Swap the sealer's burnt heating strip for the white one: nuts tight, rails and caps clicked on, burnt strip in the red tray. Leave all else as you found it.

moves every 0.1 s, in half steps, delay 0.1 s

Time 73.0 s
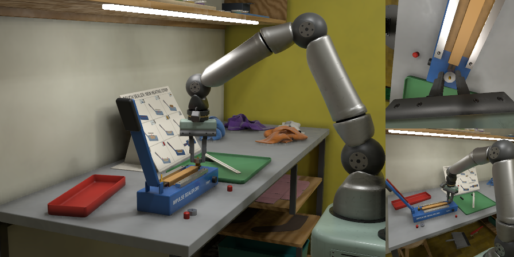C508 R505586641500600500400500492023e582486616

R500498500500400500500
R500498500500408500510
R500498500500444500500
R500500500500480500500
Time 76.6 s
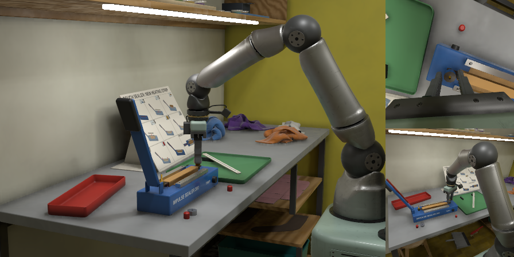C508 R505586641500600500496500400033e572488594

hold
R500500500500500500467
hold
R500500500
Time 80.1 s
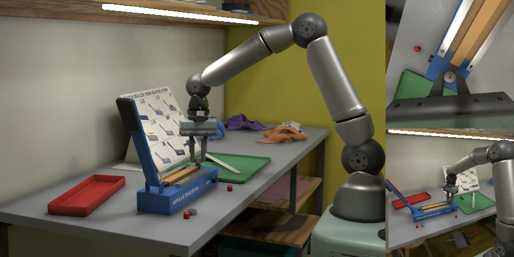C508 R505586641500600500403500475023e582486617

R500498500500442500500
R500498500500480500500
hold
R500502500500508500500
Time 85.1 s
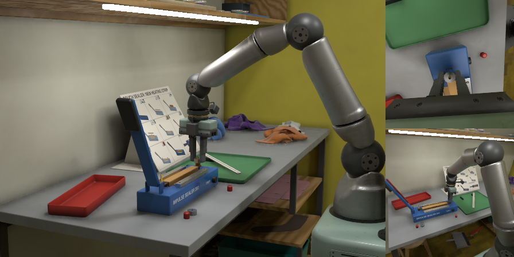C508 R505586641500600500590500456023e576487601

R500500500500398500500
R500500500500396500500
R500500500500398500500
R500500500500398500500
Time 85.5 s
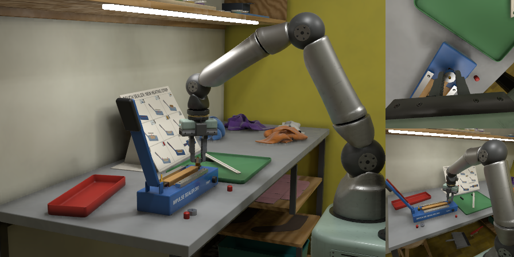C508 R505586641500600500594500533023e577486605

R500500500500398500500
R500500500500398500500
R500500500500398500500
R500500500500398500500
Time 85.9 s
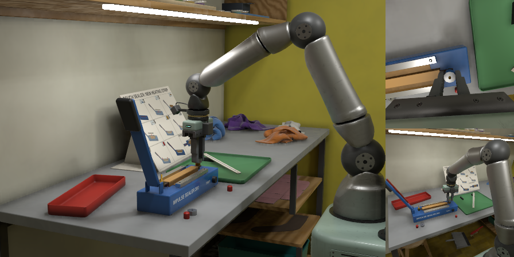C508 R505586641500600500543500590023e579486608

R500500500500396500500
R500500500500396500500
R500500500500398500500
R500500500500398500500
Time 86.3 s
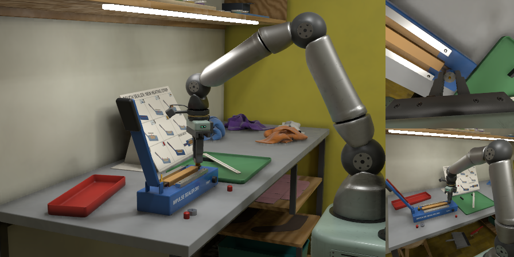C508 R505586641500600500465500594023e580485611

R500498500500398500500
R500498500500398500500
R500500500500398500500
R500498500500398500500
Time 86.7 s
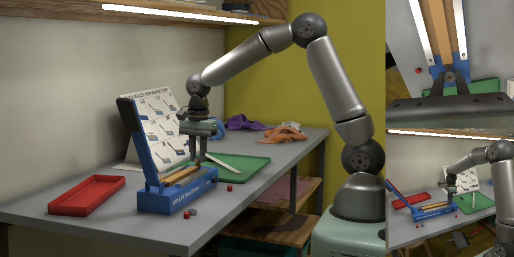C508 R505586641500600500409500541023e581486615

R500498500500404500500e503500506
R500496500500440500500
hold
R500498500
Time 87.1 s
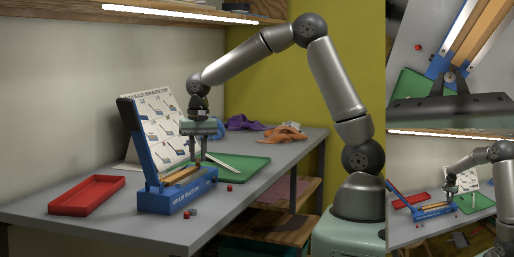C508 R505585641500600500403500478023e582486616

hold
hold
hold
R500492500
R500484500
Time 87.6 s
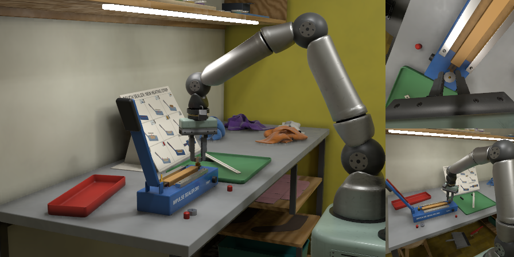C508 R505585641500600500403500477023e582485616

R500474500
R497470503500502500500
R486476512500514500500
R473488524500528500500
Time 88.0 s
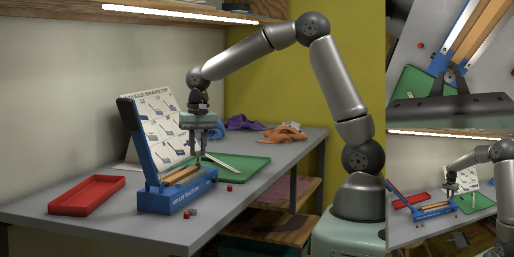C508 R505580641500600500403500478023e584485615

R462508536500534500500
R455526540500534500500
R454540542500534500500
R457548539501534501500
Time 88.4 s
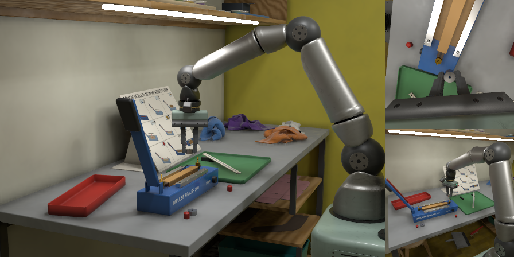C508 R497581648501600500400501501023e576489619

R462554533501534501500
R469558528500534500500
R480558519499534501500
R489556512501532501500
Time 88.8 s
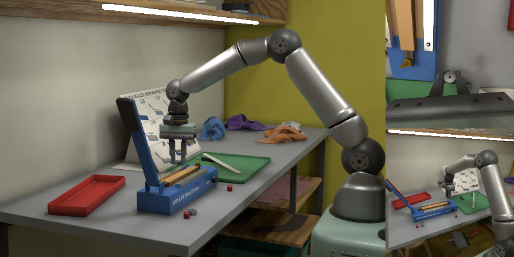C508 R489593656501600500404501527023e565497624

R493550505501520501500
R497542500
R500526500
R500512500500498500510
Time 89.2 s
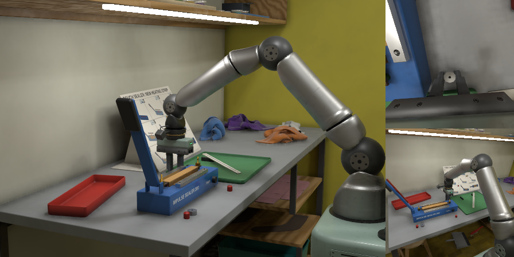C508 R487604657500600500409500542023e560502626

R500504500
R500500500500500500500
R500500500
hold
hold
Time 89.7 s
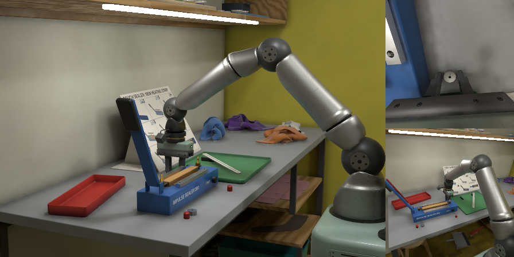C508 R487606657500600500409500542033e560502626

R500494500
R500488500
R500480500
R501474499500502500500
R504456496500510500500
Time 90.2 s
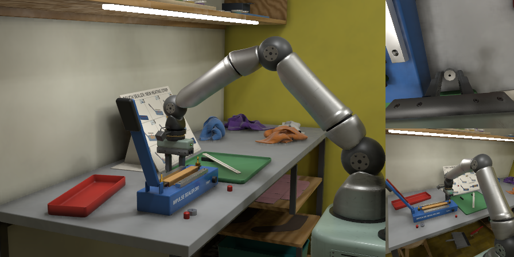C508 R487603657500600500409500542033e561502626

R510438492500520500500
R522422482500524500500
R534418469500524500500
R547426457500524500500
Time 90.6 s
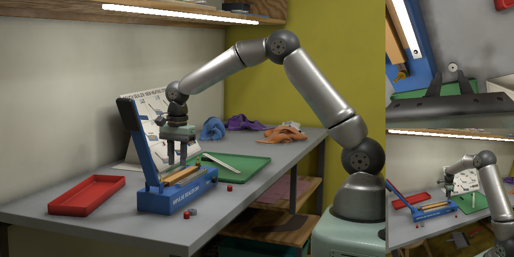C508 R490590655500600500415500553033e566496622

R557440449499524499500
R557458449499524499500
R549476455500522500500
R530494473500514497500
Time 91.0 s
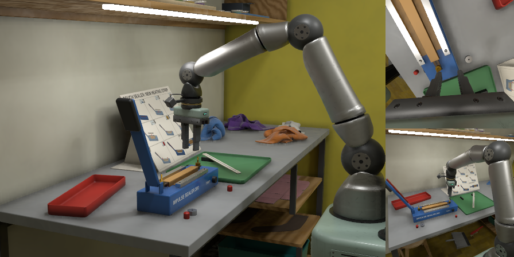C508 R501576645499600500427500568033e580486613

R512502489500508497500
R503504497
hold
hold
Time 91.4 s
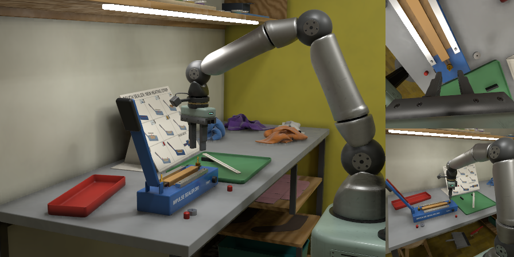C508 R505576641500600500432500573033e584484611

hold
R500516500
R500532500
R500536500
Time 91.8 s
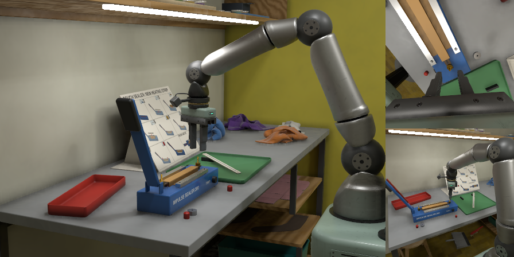C508 R505577641500600500432500573033e583484611

R500534500
R499534501
R500532500
R501522499
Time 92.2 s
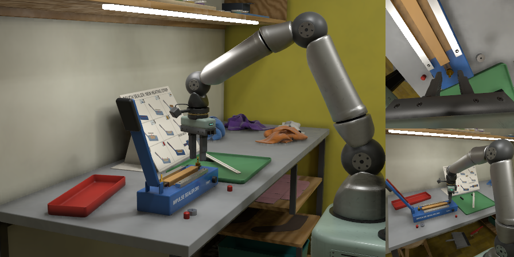C508 R505585641500600500432500573033e581485612

R500510500
R500504500
hold
hold
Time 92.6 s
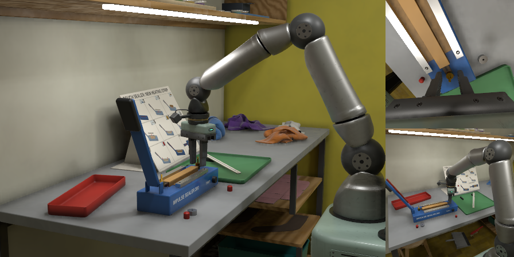C508 R505588641500600500432500573033e579486612

R500500500500500500467
hold
hold
hold
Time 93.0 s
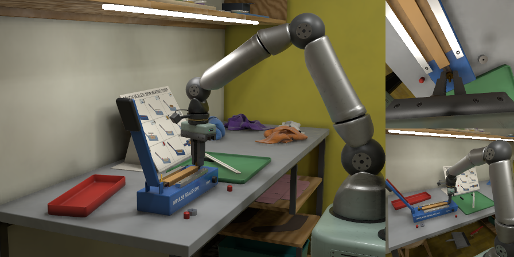C508 R505588641500600500432500573014e579486612

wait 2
R500494500
R500488500
R500482500
R500478500
R500466500
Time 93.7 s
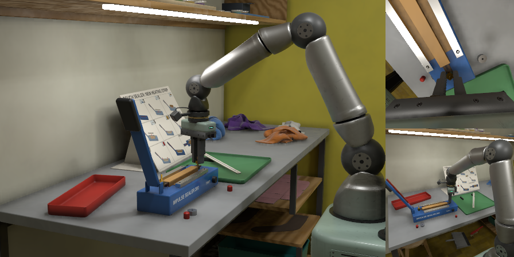C508 R505586641500600500432500573014e580486612

R504460498500498500500
R527478497500488500500
R555500496500480500500
R572524495500476500500
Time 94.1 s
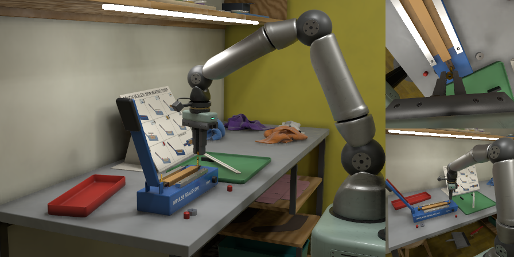C508 R508579641500600500429500571014e585483611

R576542493500474500500
R573556494499474499500
R568562494499476499500
R554566495500476500500
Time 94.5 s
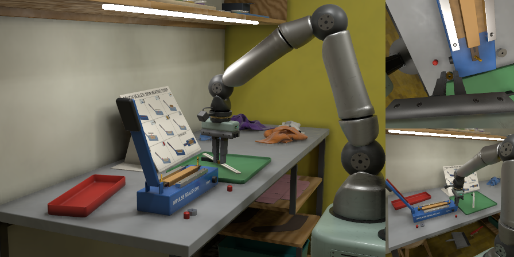C508 R524588639500600500417500556014e594480609

R538564497500476500500
R520556499500486500500
R506542500
R500526500
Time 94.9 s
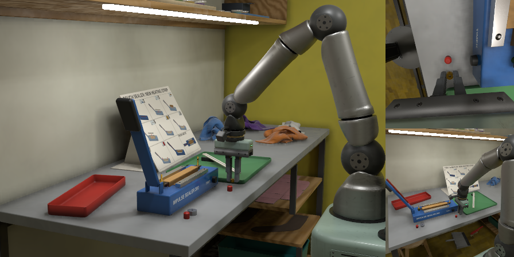C508 R533602638500600500409500542014e593481610

R500514500500500500519
R500506500
hold
hold
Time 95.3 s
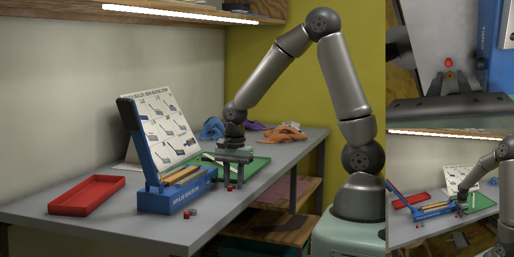C508 R533606638500600500409500542033e590482612

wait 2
R500486500
R499472499
R492454490500504500500
R481442480500510500500
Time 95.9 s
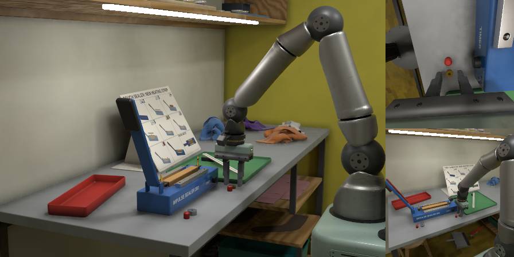C508 R533603638500600500409500542033e592481611

R464440465500512500500
R448446450500512500500
R440454441501512499500
R436462437500512500500
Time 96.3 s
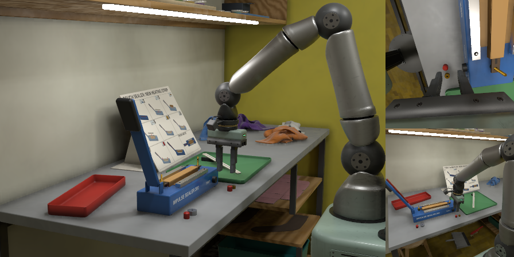C508 R525590631500600500413500549033e596480606

R433470434500512500500
R434474432500514500500
R433476431499512501500
R433480434499512501500
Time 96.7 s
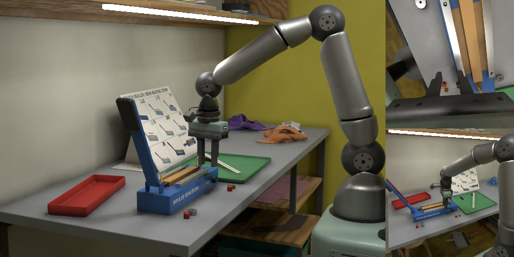C508 R510582616500600501418500558033e590481604

R432482433500512500500e450518481
R430484431500512500500
R430486431499512501500
R433488434499512501500
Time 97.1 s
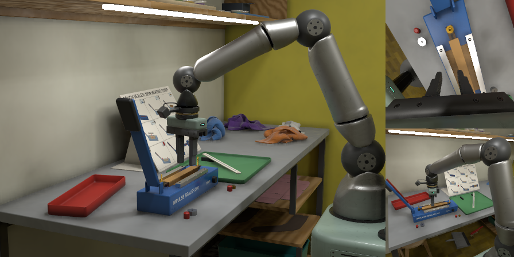C508 R495578601500600500424500565033e579485601

R442490439500512500500
R452494451500512500500
R470498473
R488500489499504501500
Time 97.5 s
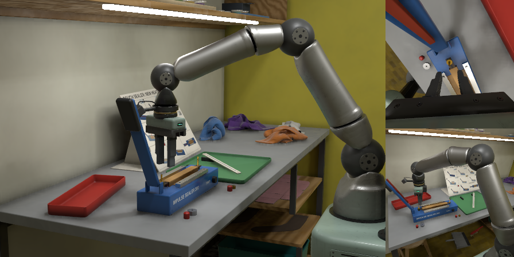C508 R482576588500600500431500572033e568491597

R497498497
R500498500500500500500
R500500500
hold
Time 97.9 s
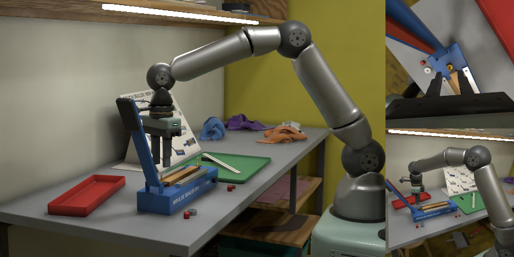C508 R480576586500600500432500573033e567492596

R500504500
R500516500
R501530501
R500536500
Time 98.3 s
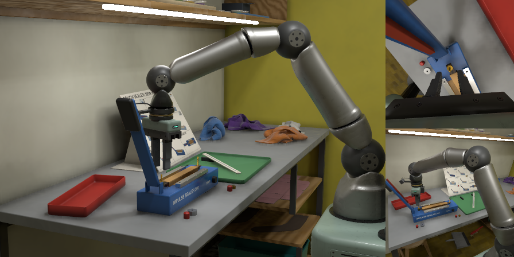C508 R480578586500600500432500573033e566492596

R500534500
R500534500
R500530500
R500522500
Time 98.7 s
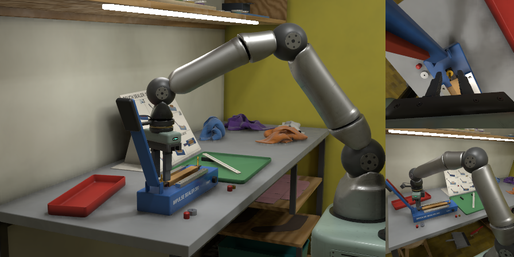C508 R480586586500600500432500573033e564493596

R500512500
hold
hold
R500500500500500500467
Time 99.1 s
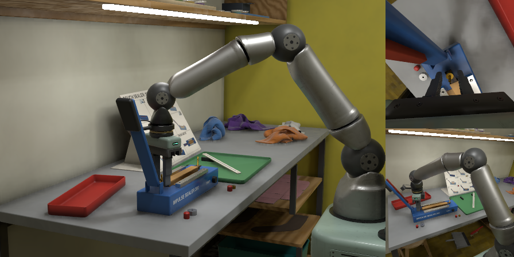C508 R480588586500600500432500573033e563494596

hold
hold
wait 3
R500494500
R500488500
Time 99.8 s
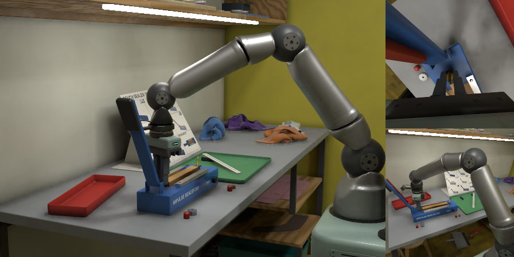C508 R480588586500600500432500573014e563494596

R501484499
R500478500
R500466500
R506458500500498500500
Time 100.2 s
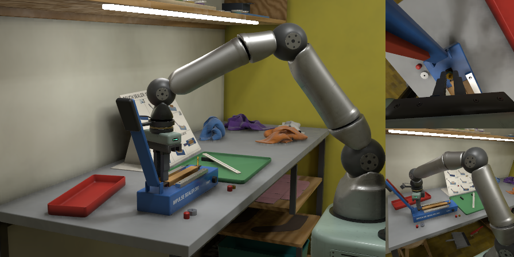C508 R480585586500600500432500573014e564493596

R528454493500492500500
R553458480500484500500
R564472459500480500500
R564494439500480500500
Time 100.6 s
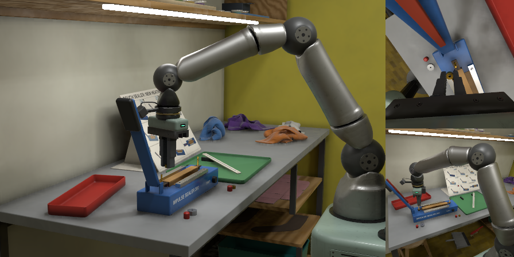C508 R486575584500600500427500569014e572488596

R542524427501480499500
R519550425500480497500
R500574438499480499500
R493586454499480501500
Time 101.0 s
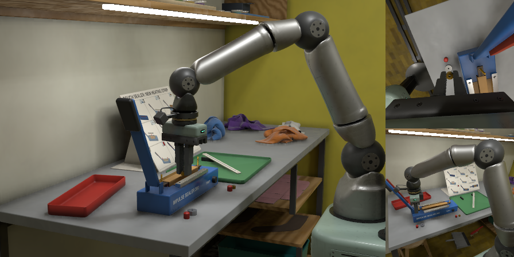C508 R496580569500600500418500557014e576486593

R491588471500480500500
R495582485500482500500
R498564493499488501500
R500546497
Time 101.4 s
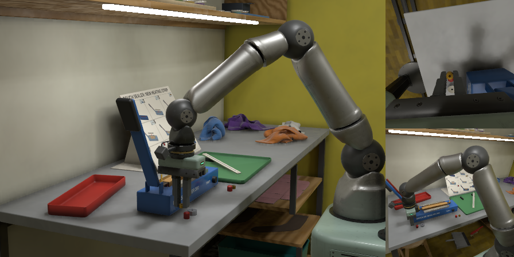C508 R494599562501600500410501544014e566492590

R500526500
R500514500500500500519
hold
hold
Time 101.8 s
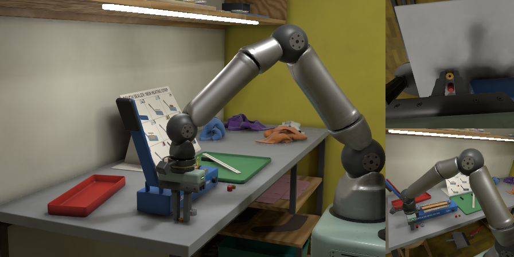C508 R494606562500600500409500542031e563494589

R500500500
hold
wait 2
R500486500
R502470504500500500491
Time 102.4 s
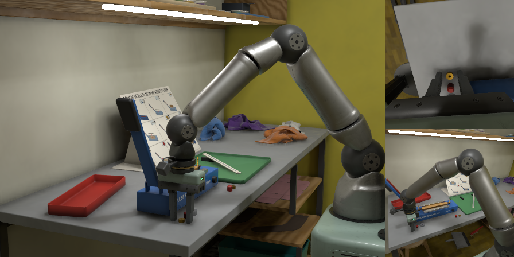C508 R494606562500600500409500542033e563495589

R510456522
R519448544
R525446568
R527452586
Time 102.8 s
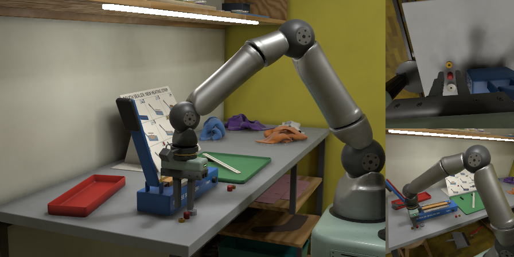C508 R496597567500600500409500542024e569490592

R525458598
R519462601
R512466603
R505470605
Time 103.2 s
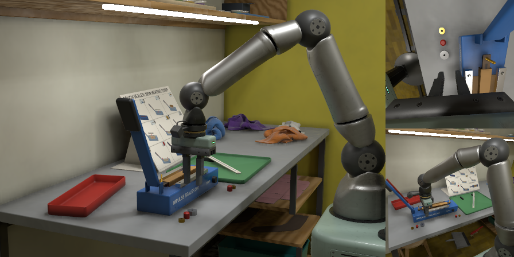C508 R502587587500600500409500542024e581484599

R499480596
R493488580
R494494548
R498500520
